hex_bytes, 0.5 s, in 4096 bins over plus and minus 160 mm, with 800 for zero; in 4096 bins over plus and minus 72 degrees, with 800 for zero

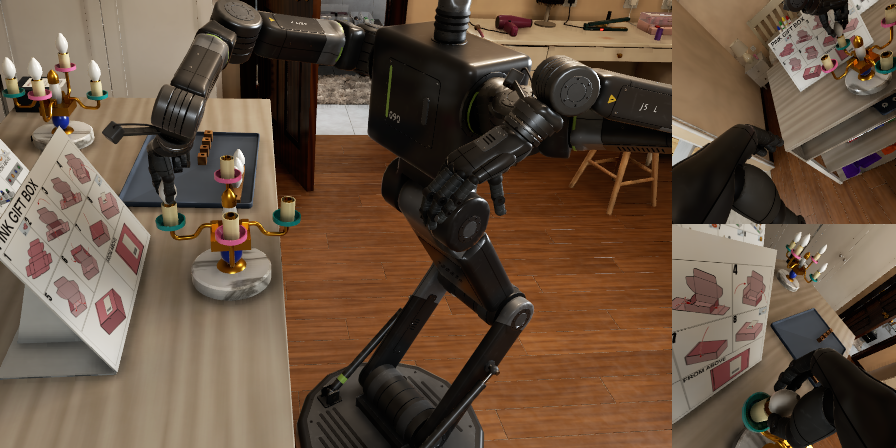R -284 588 1043, 2 100 1, -45 0 89, 25, tips 15 26 124, 24 65 125, 6 67 125, -10 43 56, -22 42 51. L 213 469 815, -1 100 0, 97 1 23, 96, tips 15 12 123, 21 -106 124, 4 -106 125, -13 -107 122, -28 -104 102. Base. Camera 1652, 3 52 85, 100 -5 0

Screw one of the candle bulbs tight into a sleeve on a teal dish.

7F67F181580E7F76AAAE680F7488268108698127F986F81A8017F0811800800800800800800800800800000800800800800800800800800800800800800800800800800800800
